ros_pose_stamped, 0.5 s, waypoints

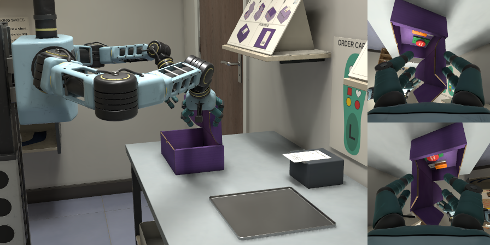R 497 -139 979, 23 64 -73, -94 34 0, 56, tips 18 -36 131, 19 36 131, -19 36 131, -19 -49 131. L 498 136 978, 23 -64 -73, 94 34 -1, 56, tips 19 36 131, 19 -36 131, -19 -36 131, -19 37 131. Base. Camera 120 -1535 1326, 22 95 -24, 97 -23 -3
right_pose: {position: {x: 0.4967, y: -0.1393, z: 0.9786}, orientation: {x: -0.536, y: 0.761, z: 0.210, w: 0.299}}
right_gripper: {position: 0.0561}
right_thumb: {thumb_x: 0.0185, thumb_y: -0.0364, thumb_z: 0.1310}
right_index: {index_x: 0.0186, index_y: 0.0360, index_z: 0.1310}
right_middle: {middle_x: -0.0186, middle_y: 0.0360, middle_z: 0.1310}
right_ring: {ring_x: -0.0186, ring_y: -0.0488, ring_z: 0.1309}
left_pose: {position: {x: 0.4978, y: 0.1361, z: 0.9783}, orientation: {x: 0.534, y: 0.762, z: -0.213, w: 0.298}}
left_gripper: {position: 0.0561}
left_thumb: {thumb_x: 0.0186, thumb_y: 0.0361, thumb_z: 0.1314}
left_index: {index_x: 0.0186, index_y: -0.0363, index_z: 0.1310}
left_middle: {middle_x: -0.0186, middle_y: -0.0364, middle_z: 0.1314}
left_ring: {ring_x: -0.0186, ring_y: 0.0373, ring_z: 0.1307}
base: {forward: 0.0000, left: 0.0000, turn_left: 0.000}

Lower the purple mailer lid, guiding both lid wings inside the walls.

right_pose: {position: {x: 0.5187, y: -0.1637, z: 0.9973}, orientation: {x: -0.301, y: 0.859, z: 0.370, w: 0.189}}
right_gripper: {position: 0.0576}
right_index: {index_x: 0.0186, index_y: 0.0372, index_z: 0.1308}
right_middle: {middle_x: -0.0186, middle_y: 0.0371, middle_z: 0.1309}
right_ring: {ring_x: -0.0186, ring_y: -0.0369, ring_z: 0.1309}
left_pose: {position: {x: 0.5197, y: 0.1600, z: 0.9965}, orientation: {x: 0.300, y: 0.860, z: -0.368, w: 0.185}}
left_gripper: {position: 0.0585}
left_thumb: {thumb_x: 0.0186, thumb_y: 0.0369, thumb_z: 0.1314}
left_index: {index_x: 0.0186, index_y: -0.0367, index_z: 0.1311}
left_middle: {middle_x: -0.0186, middle_y: -0.0369, middle_z: 0.1314}
left_ring: {ring_x: -0.0186, ring_y: 0.0364, ring_z: 0.1308}
